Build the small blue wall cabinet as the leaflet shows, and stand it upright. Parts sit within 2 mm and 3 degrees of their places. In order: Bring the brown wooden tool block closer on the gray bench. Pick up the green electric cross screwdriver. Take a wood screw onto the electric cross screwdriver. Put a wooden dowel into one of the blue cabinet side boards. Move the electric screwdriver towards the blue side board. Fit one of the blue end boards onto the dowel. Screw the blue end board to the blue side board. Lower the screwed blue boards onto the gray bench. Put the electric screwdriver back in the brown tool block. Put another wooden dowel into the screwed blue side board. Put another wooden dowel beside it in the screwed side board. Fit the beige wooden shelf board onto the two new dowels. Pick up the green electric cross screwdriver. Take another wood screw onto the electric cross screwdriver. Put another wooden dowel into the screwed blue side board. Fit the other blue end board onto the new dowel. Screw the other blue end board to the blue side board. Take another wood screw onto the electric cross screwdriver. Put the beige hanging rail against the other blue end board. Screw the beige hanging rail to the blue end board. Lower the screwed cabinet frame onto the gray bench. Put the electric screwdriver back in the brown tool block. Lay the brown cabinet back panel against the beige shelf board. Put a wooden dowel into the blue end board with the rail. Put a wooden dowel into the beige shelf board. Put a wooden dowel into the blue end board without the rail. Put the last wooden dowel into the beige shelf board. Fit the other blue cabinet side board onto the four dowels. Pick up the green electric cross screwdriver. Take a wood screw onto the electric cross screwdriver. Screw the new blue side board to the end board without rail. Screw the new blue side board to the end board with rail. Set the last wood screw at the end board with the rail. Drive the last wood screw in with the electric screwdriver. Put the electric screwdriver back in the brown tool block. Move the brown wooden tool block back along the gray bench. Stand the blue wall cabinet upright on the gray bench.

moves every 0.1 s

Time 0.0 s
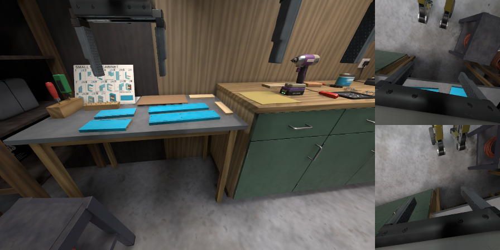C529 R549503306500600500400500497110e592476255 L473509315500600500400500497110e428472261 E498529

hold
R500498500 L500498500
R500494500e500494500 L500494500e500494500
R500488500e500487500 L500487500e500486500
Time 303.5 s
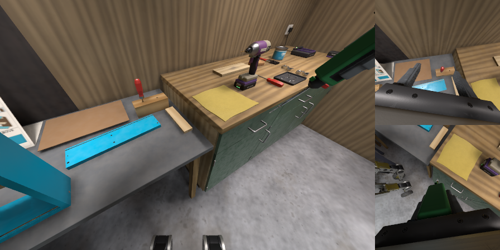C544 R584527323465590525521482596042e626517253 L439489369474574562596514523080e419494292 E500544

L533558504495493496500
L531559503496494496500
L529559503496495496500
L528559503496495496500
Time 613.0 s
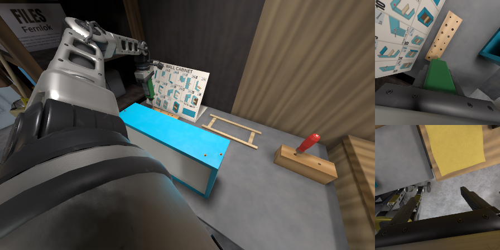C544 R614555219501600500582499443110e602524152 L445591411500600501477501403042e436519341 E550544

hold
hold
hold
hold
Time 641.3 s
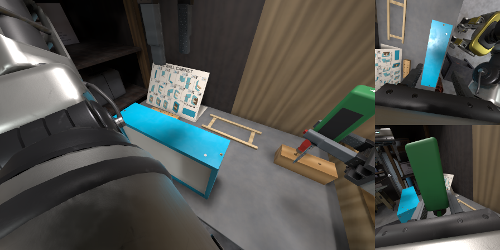C544 R570551300445500583583499555042e603566184 L493519315500600498450499413071e426490321 E550544

hold
hold
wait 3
R499498500
hold
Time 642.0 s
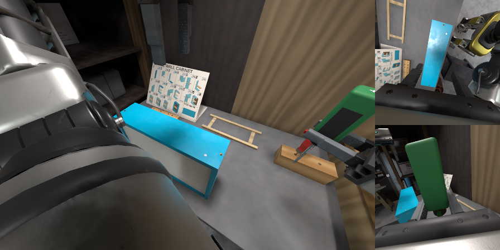C544 R570551301445500584584499555042e604566184 L493519315500600498450499413071e426490321 E550544

hold
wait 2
L500500502500498499500
L500500505500495498500
L500500508499493498500
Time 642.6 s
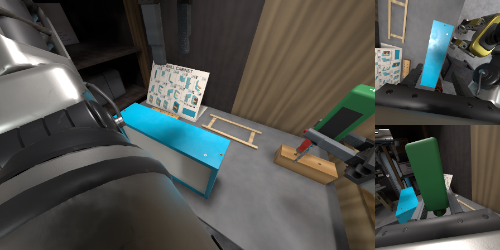C544 R570550301445500584584499555042e604566184 L493519316501600498453499412071e425491322 E550544

L500501511499490497500
L500502515499486497500
L499502519498483496500e493509501
L499502523497481495500e492510500
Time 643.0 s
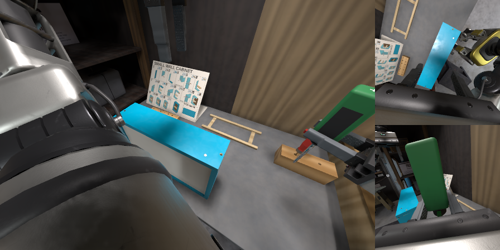C544 R570550301445500584584499555042e604566184 L493520323507600497471499404071e423494322 E550544

L498504526497478494500e491511500
L497506529496475495500e491513502
L495509532495473495500e492515503
R500500500 L494512535494471495500e492518503
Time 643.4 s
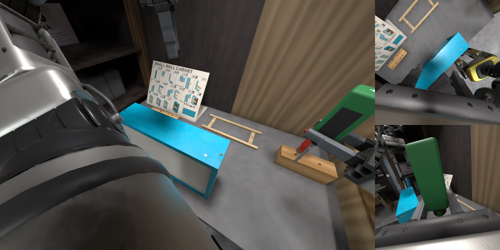C544 R570551301445500584584499555042e604566184 L491522335516599494507493400071e420500323 E550544

L493515537494469495500e492519503
L491519539493468497500e493520504
L490524540492467498500e494521505
L489529540491466498500e496522506
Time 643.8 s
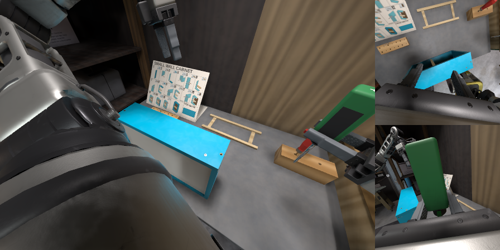C544 R570550301445500584584499555042e604566184 L488530352524597493551481416071e417508325 E550544

L489533539491466499500e497523506
L489538538490466501500e499524507
L489543536490466503500e502522508
L489547534490466505500e504523509
